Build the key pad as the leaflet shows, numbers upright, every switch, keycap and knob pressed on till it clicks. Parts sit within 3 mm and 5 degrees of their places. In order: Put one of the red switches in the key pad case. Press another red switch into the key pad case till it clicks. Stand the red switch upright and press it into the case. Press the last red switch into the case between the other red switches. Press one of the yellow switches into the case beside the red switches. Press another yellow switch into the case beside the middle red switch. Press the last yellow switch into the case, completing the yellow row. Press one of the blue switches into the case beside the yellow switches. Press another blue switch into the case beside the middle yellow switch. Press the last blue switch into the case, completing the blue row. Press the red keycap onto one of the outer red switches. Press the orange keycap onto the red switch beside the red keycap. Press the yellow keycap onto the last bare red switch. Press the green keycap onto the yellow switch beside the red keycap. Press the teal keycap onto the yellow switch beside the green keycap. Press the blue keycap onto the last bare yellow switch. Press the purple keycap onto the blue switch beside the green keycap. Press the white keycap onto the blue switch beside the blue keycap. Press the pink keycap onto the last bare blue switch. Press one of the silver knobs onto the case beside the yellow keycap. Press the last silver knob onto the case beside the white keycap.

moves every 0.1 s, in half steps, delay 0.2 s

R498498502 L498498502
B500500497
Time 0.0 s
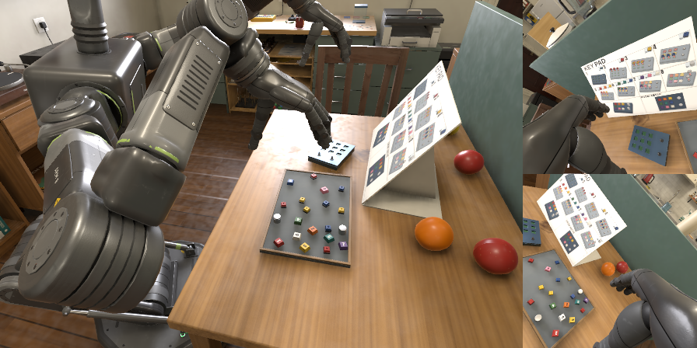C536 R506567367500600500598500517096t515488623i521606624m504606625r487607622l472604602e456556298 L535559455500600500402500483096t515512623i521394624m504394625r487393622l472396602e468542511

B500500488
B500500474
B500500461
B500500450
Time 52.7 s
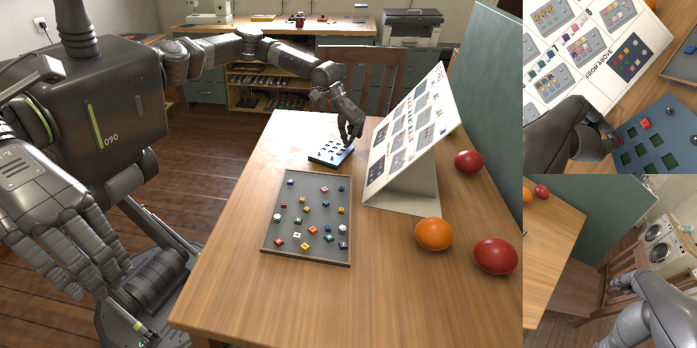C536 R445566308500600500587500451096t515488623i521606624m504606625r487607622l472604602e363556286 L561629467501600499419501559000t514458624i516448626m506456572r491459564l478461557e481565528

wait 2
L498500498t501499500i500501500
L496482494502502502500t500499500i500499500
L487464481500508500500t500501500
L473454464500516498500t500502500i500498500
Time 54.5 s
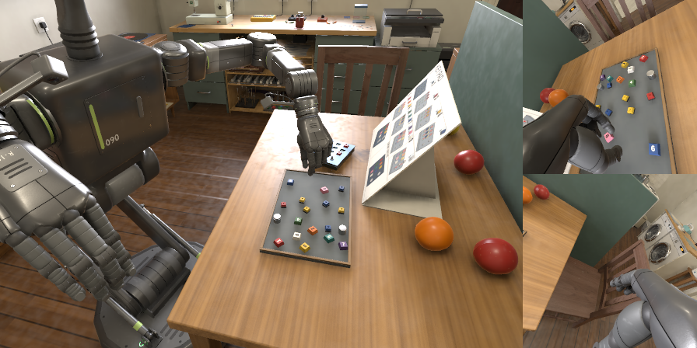C536 R445566308500600500587500451096t515488623i521606624m504606625r487607622l472604602e363556286 L519621415500600500479500598011t515471624i515436626m506456574r491459566l478461559e497569512

L450530445498524500500
L474532472498516502500
L492524495
hold
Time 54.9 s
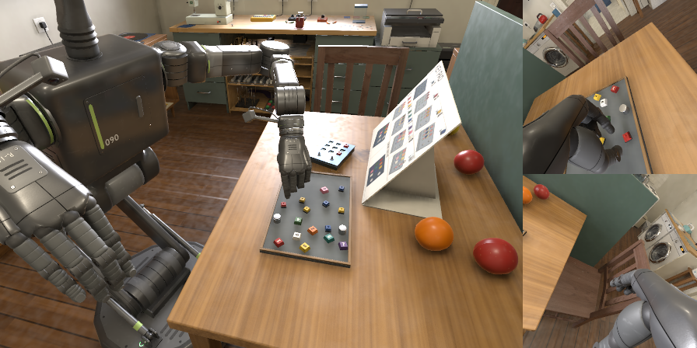C536 R446567307500600500587500451096t515488623i521606624m504606625r487607622l472604602e363556286 L507626400500600500499500600011t515471624i515436626m506456574r491459566l478461559e503573502

hold
hold
L500498500
hold
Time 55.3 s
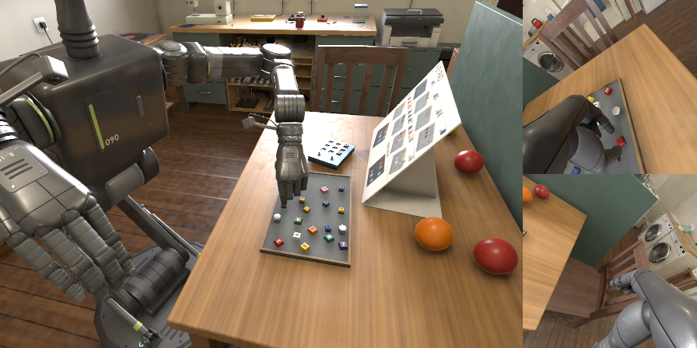C536 R445567307500600500587500451096t515488623i521606624m504606625r487607622l472604602e363556286 L506628400500600500501500600011t515471624i515436626m506456574r491459566l478461559e503574501

L500502500
L498510502
L496516502500500498500
L496520500
L498518500t500496500i500505500
hold
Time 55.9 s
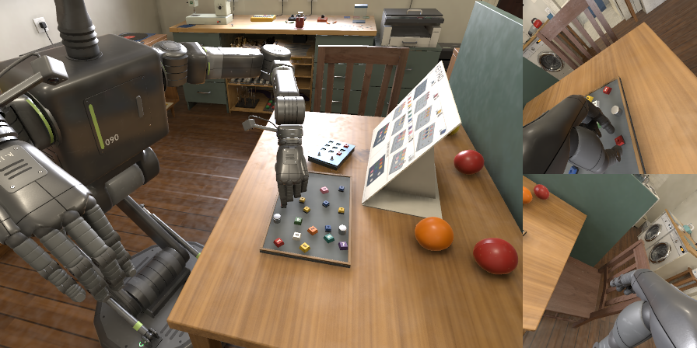C536 R445567307500600500587500451096t515488623i521606624m504606625r487607622l472604602e363556286 L506630400500600500501500600011t515471624i515436626m506456574r491459566l478461559e502575501

Lt500496500i500506500
Lt500497500i501506500
Lt500497500i501506500
Lt500497500i500502499
